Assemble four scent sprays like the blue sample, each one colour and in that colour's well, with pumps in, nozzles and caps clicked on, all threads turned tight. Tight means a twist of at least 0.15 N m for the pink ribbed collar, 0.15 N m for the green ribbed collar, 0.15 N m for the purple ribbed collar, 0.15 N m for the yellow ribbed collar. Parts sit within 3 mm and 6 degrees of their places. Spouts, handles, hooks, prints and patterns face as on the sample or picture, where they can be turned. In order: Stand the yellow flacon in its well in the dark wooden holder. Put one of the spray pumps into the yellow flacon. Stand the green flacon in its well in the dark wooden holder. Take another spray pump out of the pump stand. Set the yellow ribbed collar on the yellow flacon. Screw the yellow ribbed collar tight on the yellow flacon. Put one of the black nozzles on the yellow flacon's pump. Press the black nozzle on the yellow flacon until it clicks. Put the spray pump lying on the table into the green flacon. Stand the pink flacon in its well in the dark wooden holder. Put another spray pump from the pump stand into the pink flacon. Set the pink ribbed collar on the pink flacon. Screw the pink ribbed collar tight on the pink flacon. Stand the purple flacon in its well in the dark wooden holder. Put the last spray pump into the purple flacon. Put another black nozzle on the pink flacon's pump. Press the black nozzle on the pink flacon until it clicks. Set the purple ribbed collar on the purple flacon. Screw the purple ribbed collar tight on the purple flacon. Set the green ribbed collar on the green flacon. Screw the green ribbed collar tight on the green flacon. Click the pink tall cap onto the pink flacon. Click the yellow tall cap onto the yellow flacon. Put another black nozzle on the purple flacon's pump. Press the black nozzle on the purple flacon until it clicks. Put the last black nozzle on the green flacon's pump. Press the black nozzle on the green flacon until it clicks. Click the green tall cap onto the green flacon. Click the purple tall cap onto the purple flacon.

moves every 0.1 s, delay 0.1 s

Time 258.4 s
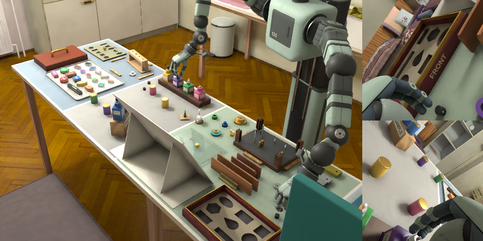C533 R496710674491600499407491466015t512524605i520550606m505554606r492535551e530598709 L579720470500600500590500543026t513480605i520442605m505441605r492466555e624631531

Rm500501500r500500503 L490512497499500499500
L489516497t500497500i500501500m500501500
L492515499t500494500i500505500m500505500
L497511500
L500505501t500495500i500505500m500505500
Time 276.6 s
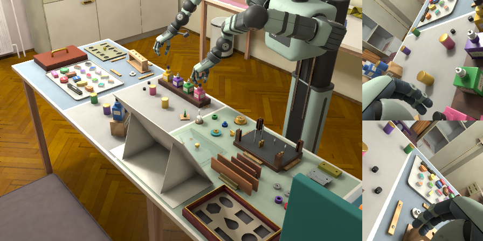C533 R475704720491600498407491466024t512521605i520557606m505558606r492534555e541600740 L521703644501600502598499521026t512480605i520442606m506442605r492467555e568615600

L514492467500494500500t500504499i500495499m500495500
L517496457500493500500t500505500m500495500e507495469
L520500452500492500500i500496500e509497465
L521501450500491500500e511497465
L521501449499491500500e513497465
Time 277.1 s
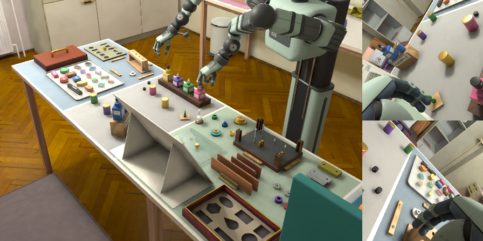C533 R475704720491600498407491466024t512521605i520557606m505558606r492534555e541601740 L528700625500600502595499532034t512484605i520437605m506437605r492467556e571610585

L521502450499492500500
L521502450500491500500
L521501449500491500500
L521501449500491500500
L521502450500491500500e527503463
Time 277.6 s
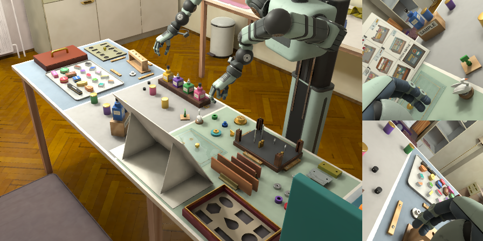C533 R475704720491600498407491466024t512521605i520557606m505558606r492534555e541601740 L539700597500600502588499548035t512485605i520437605m506437605r492467556e581608565

L521502450499492500500e531505463
L521502449499492499500e535505465
L521501449500491500500e540504467
L521501450500491500500e542507470
L521502450499491500500e543510473
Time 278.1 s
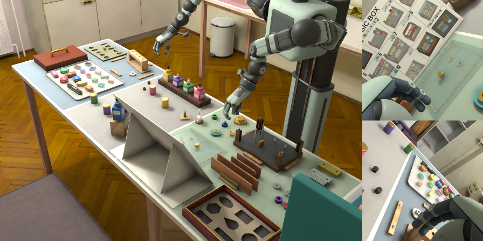C533 R475704720491600498407491466024t512521605i520557606m505558606r492534555e541601740 L550702569500600502579499562035t512485605i520437605m506437605r492467556e600609545

L521503449499491500500
L521503450500491500500
L521503450500491500500
L521504450500491500500
L521503450500491500500
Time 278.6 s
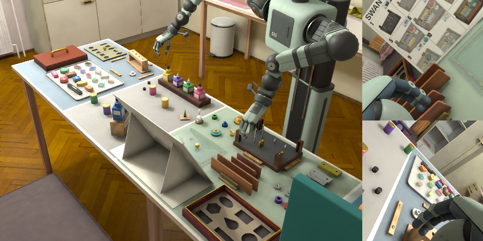C533 R475704720491600498407491466024t512521605i520557606m505558606r492534555e541601740 L560703541499600501567500574035t512485605i520437605m506437605r492467556e625615533

L521503450499492500500
L520504450499492500500e531515497
L520507452500491500500e523515498
L520511453500491500500e516513499
L519517454499492500500e508511499
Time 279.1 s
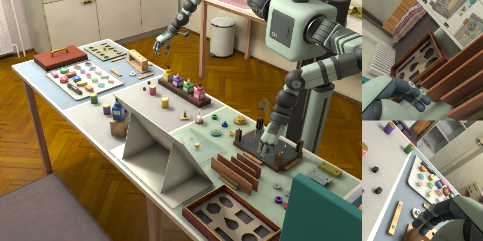C533 R475704720491600498407491466024t512521605i520557606m505558606r492534555e541601740 L571706513499600501554500584035t512485605i520437605m506437605r492467556e645623530

L517522457499493500500e500508499
L515523464500494500500e494508498
L512521472500495500500
L508515482499497500500
L505509490499498500500
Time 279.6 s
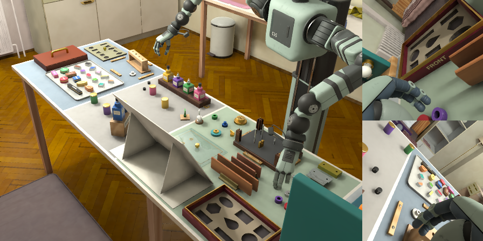C533 R475704720491600498407491466024t512521605i520557606m505558606r492534555e541601740 L580717491500600501542499591035t512485605i520437605m506437605r492467556e645628530

hold
hold
hold
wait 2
L500499501
L500499502
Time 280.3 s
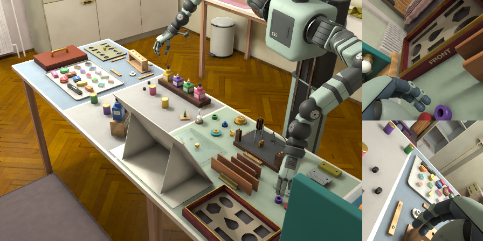C533 R475704720491600498407491466024t512521605i520557606m505558606r492534555e541601740 L581720489500600500541500591035t512485605i520437605m506437605r492467556e644629530

hold
hold
L501500500
L499503498
L498507495
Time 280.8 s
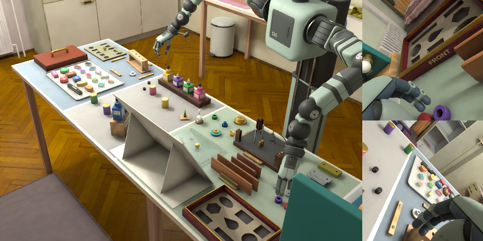C533 R475704720491600498407491466024t512521605i520557606m505558606r492534555e541601740 L580720489500600500541500591035t512485605i520437605m506437605r492467556e644629530

L497513493
L497517493t501496499i500501500m500501500
L498514496t501493499i500504500m500505500
L500509499t500493500
L501504500t500496500i500504500m500505500
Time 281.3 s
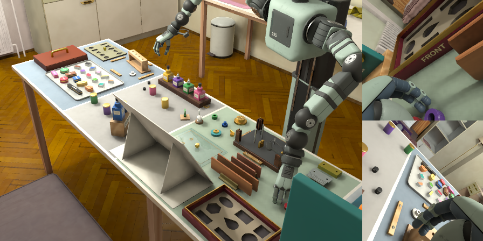C533 R475704720491600498407491466024t512521605i520557606m505558606r492534555e541601740 L578728486500600500541500591029t513481604i520439605m506439605r492467556e637631529

Lt500497500i500504500m500505500
Lt500496500i500504500m500505500
Li500504500m500505500
Lt500501500i500504500m499500500
Li500504500m500499500
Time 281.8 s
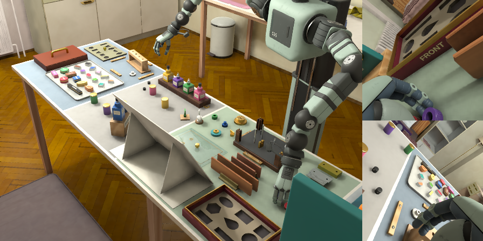C533 R475704720491600498407491466024t512521605i520557606m505558606r492534555e541601740 L579728486500600500541500591020t513477605i520445605m506445606r492467556e636631529

Lt500496499i500501500m500503499
Lt501488497i500502499m500506498r500499498
Lt501487497r500500497
Lt501488497i499504499m500506498
L501495500t501488497i499505499r500500498
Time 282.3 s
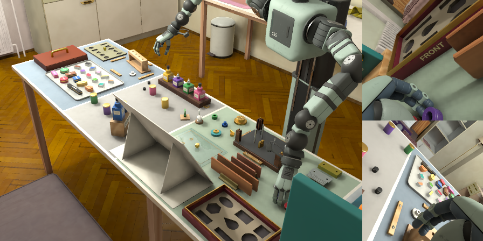C533 R475704720491600498407491466024t512521605i520557606m505558606r492534555e541601740 L579728486500600500541500591018t513476604i520445605m505446605r492466553e636631530

L501488500m500507498r500500498
L501475501r500500498
L501461501i499506498m499507497r500500498
L501453501
L501451501t501487496r500500498
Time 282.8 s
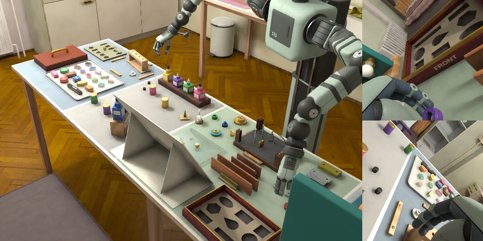C533 R475704720491600498407491466024t512521605i520557606m505558606r492534555e541601740 L579715486500600500541500591017t513476604i520446605m505446605r492466550e642627530

L501458501t501485495i499506498m500508497r500499498
L501470501t501483495i499507498
L500482500r500499498
Lt501484495r500499499
hold
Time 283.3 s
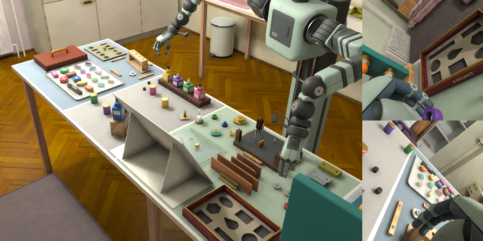C533 R475704720491600498407491466024t512521605i520557606m505558606r492534555e541601740 L578698486500600500541500591017t513475604i520446605m505446605r492465548e648623531

L502500501
hold
hold
hold
hold
B500496500
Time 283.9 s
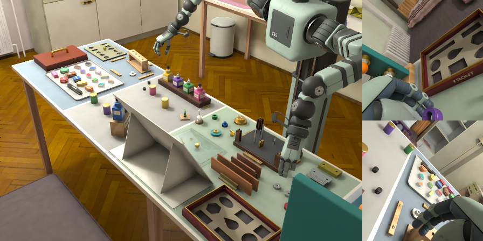C533 R475704720491600498407491466024t512521605i520557606m505558606r492534555e541601740 L579698486500600500541500591017t513475604i520446605m505446605r492465548e648623531

B500489500
B500480500
B500472500
B499465500
B499458500
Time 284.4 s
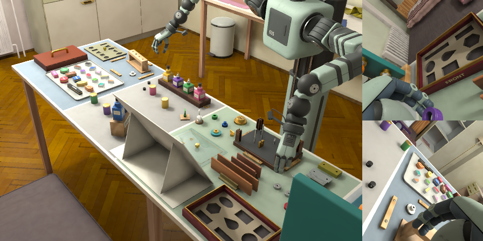C533 R472703726491600499407491465024t512521605i520557606m505558606r492534555e538601747 L576699492500600500541500591017t513475604i520446605m505446605r492465548e645623538

B499452500
B499447500
B499443499
B499439499
B499435500
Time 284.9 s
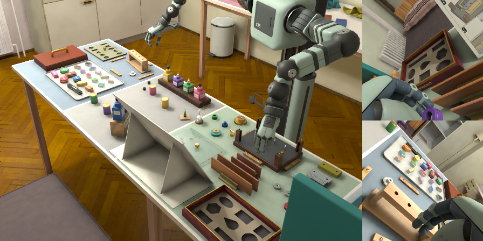C533 R461704752491600498407491466024t512521605i520557606m505558606r492534555e527601772 L564699518500600500541500591017t513475604i520446605m505446605r492465548e634623563

B499433500
B499432500
B499432500
B499433500
B499435499
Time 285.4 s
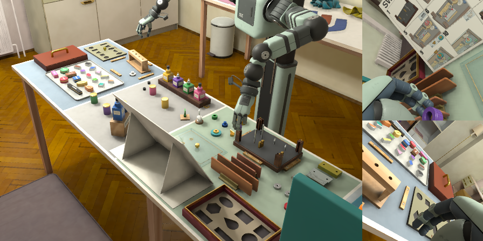C533 R446704786491600498407491466024t512521605i520557606m505558606r492534555e512601806 L549698552500600500541500591017t513475604i520446605m505446605r492465548e619623597

B499438499
B500441500
B500445500
B499450500
B499456500
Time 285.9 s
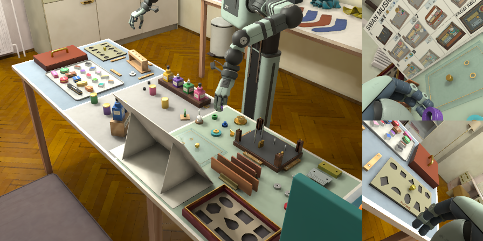C533 R432704818491600498406491466024t512521605i520557606m505558606r492534555e498601837 L535698583500600500541500591017t513475604i520446605m505446605r492465548e605623628

B499464500
B499471500
B500478500
B500485500
Lt500484495m500509496r500499499 B500493500
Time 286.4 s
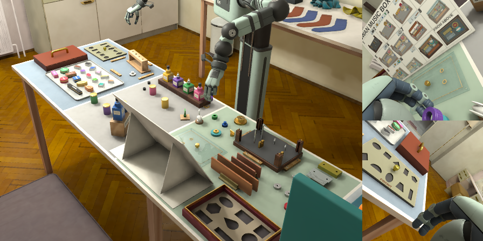C533 R424704835491600498406491466024t512521605i520557606m505558606r492534555e491601855 L527698601500600500541500591017t513475604i520446605m505446605r492465548e597623645

hold
hold
hold
hold
hold
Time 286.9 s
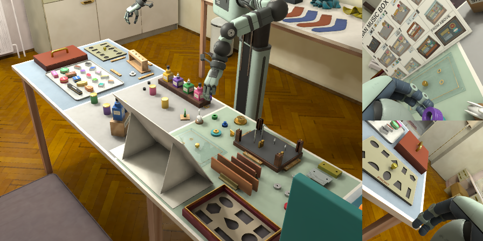C533 R424703836491600498406491466024t512521605i520557606m505558606r492534555e490601856 L527699602500600500541500591017t512475604i520446605m506446605r492464547e597623647

L499498505500498500500
L497498510500495500500
L494497517500492500500
L491496524500488500500
L488494530500485500500
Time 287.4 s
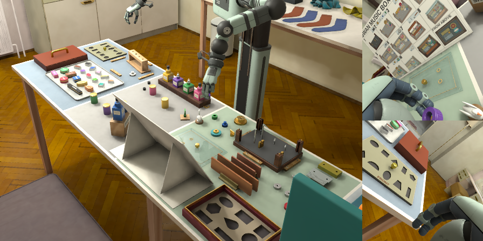C533 R424704836491600498406491466024t512521605i520557606m505558606r492534555e490601856 L525698606500600500535500594017t512475604i520446605m506446605r492464547e593621647

L486494535500483500500
L485495536500482500500
L485495536500482500500e449481514
L485496536500482500500e448478520
L485497536500482501500e448480525
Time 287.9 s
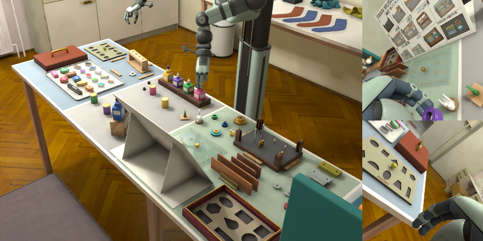C533 R424704836491600498406491466024t512521605i520557606m505558606r492534555e490601856 L517696624500600500504500600017t512475604i520446605m506446605r492464547e572612651

L486499536500481501500e450484529
L486500535500481500500e453488532
L486500535501482500500e456492534
L486501535501482501500e461494535
L486501535500482501500e464497536
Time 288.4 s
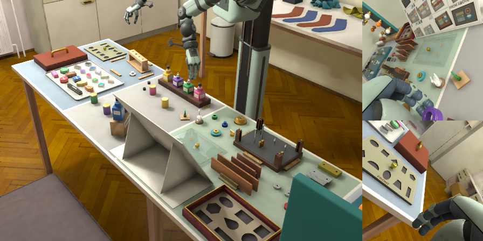C533 R424704837491600498406491466024t512521605i520557606m505558606r492534555e490601856 L509695644500600500470500595017t512475604i520446605m506446605r492464547e546603667

L486501535500482500500e467500537
L486502535500482500500e470502538
L486502535501482501500e474504537
L487502533501483501500e478505536
L488504531500484500500e480508534
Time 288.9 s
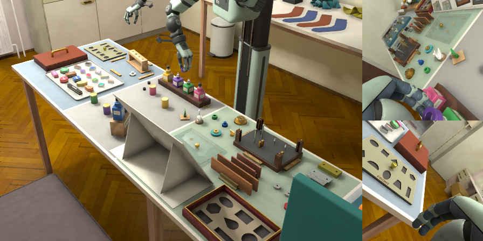C533 R423704837491600498406491466024t512521605i520557606m505558606r492534555e490601856 L501696664499600500439499579017t512475604i520446605m506446605r492464547e529602687

L491507525500487500500e484510528
L493509518501491500500e489510520
L497509509501495500500t502485495e493509511
L500507503
L501504500500500501500
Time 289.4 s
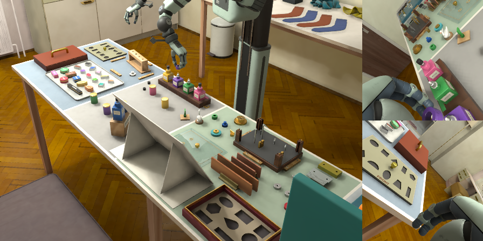C533 R423704837491600498406491466024t512521605i520557606m505558606r492534555e490600856 L495700676500600501424499565017t513475604i520446605m506446605r492464547e521607700

hold
hold
L502499500
hold
L502501498
L501503497500500499500
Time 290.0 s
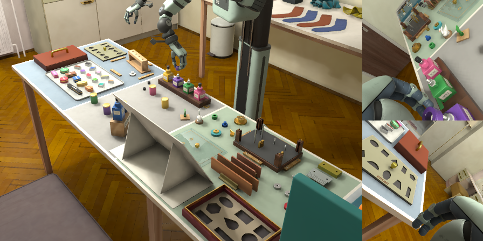C533 R424704837491600498406491466024t512521605i520557606m505558606r492534555e490600856 L495702676499600501424499565017t513475604i520446605m506446605r492464547e521607699

L501505497
L501507497
L501509498
L502511499
L502512500
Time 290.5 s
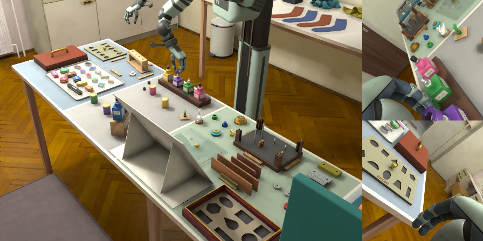C533 R424704837491600498406491466024t512521605i520557606m505558606r492534555e490600856 L495706675500600501424500565017t513475604i520446605m506446605r492464547e520610699

L501512499
L501509500
L502505500
L502502500500500500500
hold
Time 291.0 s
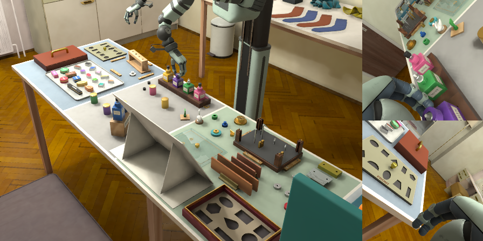C533 R423704837491600498406491466024t512521605i520557606m505558606r492534555e490600856 L495710675500600500424500564017t513476604i520446605m506446605r492464547e519614699

hold
L501501499500515500500
L501501499500531500500
L502500500500542500500
L502500500500548500500t499484495
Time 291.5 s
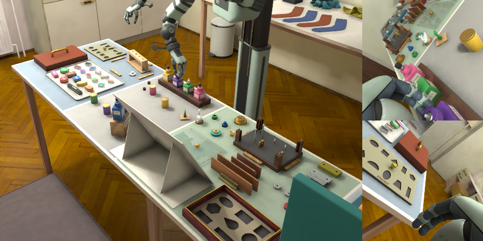C533 R424704837491600498406491466024t512521605i520557606m505558606r492534555e490600856 L495711675500600500447500585017t514476604i520446605m506446605r492464547e520611700

L502500500500550500500
L501500500500550500500
L501500500500550500500
L502501500500550501500
L502501500500546501500
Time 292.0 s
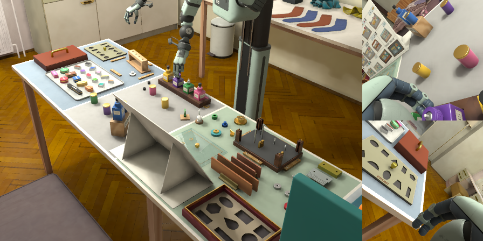C533 R424704837491600498406491466024t512521605i520557606m505558606r492534555e490601856 L495711675501600500539500592017t513475604i520446605m506446605r492464547e525599698

L502501499500542500500
L502501499501541499500
L502501499501540500500
L501501499500539500500
L501502498500543500500
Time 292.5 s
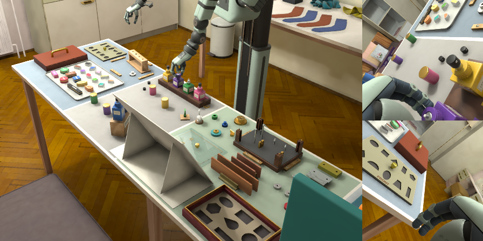C533 R424704837491600498406491466024t512521605i520557606m505558606r492534555e490601856 L496711675500600500593500537017t512475604i520446605m506446605r492464547e538595680

L501502498500547500500e521513471
L502501499500549500500
L502501499500551500500
L501501499500552499500
L501501499500551499500t502485496
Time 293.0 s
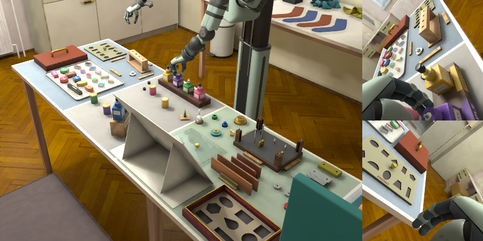C533 R424704837491600498406491466024t512521605i520557606m505558606r492534555e490601856 L495710675499600500587501450017t512475604i520446605m506446605r492464547e547600668

L501501499500551499500
L501501499500551500500
L501501500500551500500
L501501500500550499500
L501501500500546499500
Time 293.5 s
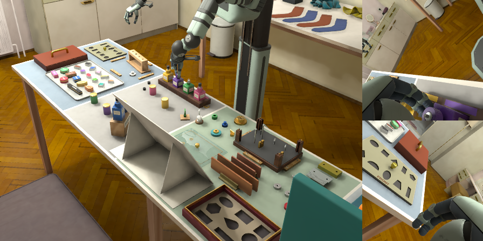C533 R424704837491600498406491466024t512521605i520557606m505558606r492534555e490601856 L495711675499600501508501400017t513476605i520446605m506446605r492464547e537612670

L501501500499539499500t500486496i499506498m499507497
L501501500499524499500t500494498i500503499m500503499
L501500500t500501500i500499500m500499500
L502499500500501500500
Li500499500m500499500
